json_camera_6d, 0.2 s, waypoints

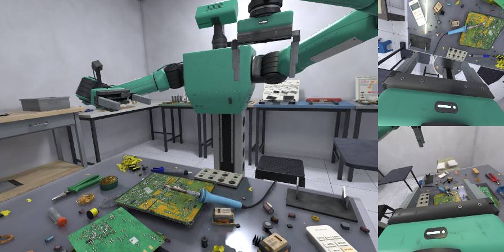R -165 -67 562, 85 27 -45, -51 21 -83, 110. L 173 -121 447, 5 98 21, -90 -5 43, 110. Base. Camera 333, -5 -98 -21
{"right": {"position": [-0.165, -0.067, 0.562], "rotation": [0.128, -0.939, -0.319, -0.511, 0.214, -0.833], "gripper": 0.110}, "left": {"position": [0.173, -0.121, 0.447], "rotation": [-0.434, 0.214, -0.875, -0.900, -0.047, 0.434], "gripper": 0.110}, "base": [0.000, 0.000, 0.000]}

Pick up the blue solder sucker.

{"right": {"position": [-0.165, -0.067, 0.562], "rotation": [0.128, -0.939, -0.319, -0.511, 0.213, -0.833], "gripper": 0.110}, "left": {"position": [0.164, -0.114, 0.458], "rotation": [-0.488, 0.212, -0.847, -0.871, -0.060, 0.487], "gripper": 0.070}, "base": [0.000, 0.000, 0.000]}
